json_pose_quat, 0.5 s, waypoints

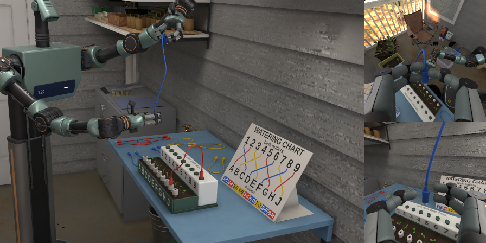R 680 82 347, 12 99 2, 99 -13 9, 28, tips 0 -23 130, 12 22 131, -12 22 131. L 670 148 648, 20 -78 -60, -97 -24 0, 6, tips 0 13 128, 12 -9 130, -12 -11 130. Base. Camera 1854 -1238 842, -59 76 -28, 78 62 2
{"right": {"position": [0.680, 0.082, 0.347], "rotation": [0.447, -0.502, -0.487, -0.557], "gripper": 0.028, "thumb": [0.000, -0.023, 0.130], "index": [0.012, 0.022, 0.131], "middle": [-0.012, 0.022, 0.131]}, "left": {"position": [0.670, 0.148, 0.648], "rotation": [0.276, 0.704, -0.550, 0.354], "gripper": 0.006, "thumb": [0.000, 0.013, 0.128], "index": [0.012, -0.009, 0.130], "middle": [-0.012, -0.011, 0.130]}, "base": [0.000, 0.000, 0.000]}

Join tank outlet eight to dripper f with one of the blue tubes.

{"right": {"position": [0.682, 0.087, 0.345], "rotation": [0.433, -0.518, -0.502, -0.541], "middle": [-0.012, 0.022, 0.130]}, "left": {"position": [0.670, 0.147, 0.648], "rotation": [0.276, 0.703, -0.551, 0.355], "gripper": 0.000, "thumb": [0.000, 0.000, 0.121], "index": [0.012, 0.001, 0.124], "middle": [-0.012, 0.000, 0.124]}}
